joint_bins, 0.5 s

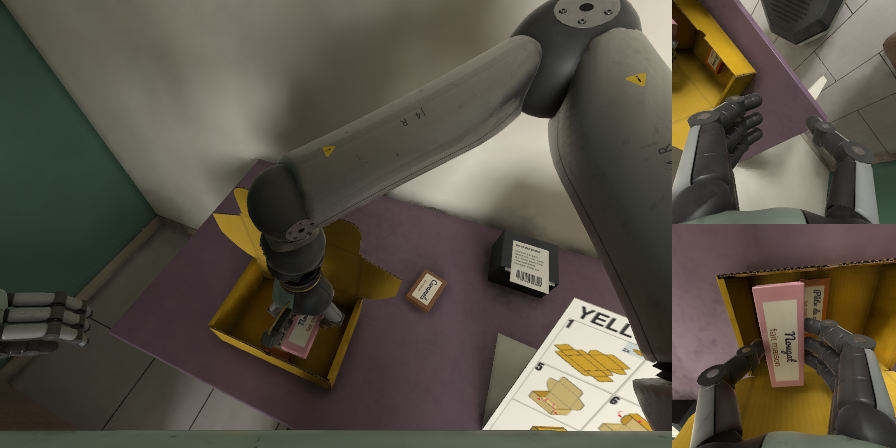R joints 105 0 -106 118 -69 6 140, 331 50 125, -1 -2 -100, 38 92 -2, 40, tips 0 -29 144, 23 28 146, 0 29 146, -23 29 146. L joints 76 118 -76 134 -70 25 41, 275 416 191, 14 -40 -91, -30 86 -42, 50, tips 0 35 145, 23 -33 147, 0 -33 146, -23 -33 146. Torso joints 718. Base. Head 0 52. Camera 128 3 657, 61 0 -79, 0 -100 0

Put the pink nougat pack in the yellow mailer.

123 107 123 91 131 133 113 51 128 128 128 128 128 128 128 128 128 128 128 128 128 128 128 129 128 128 129 100 128 128 128 128 128 128 128 128 128 128 128 128 128 128 128 128 128 128
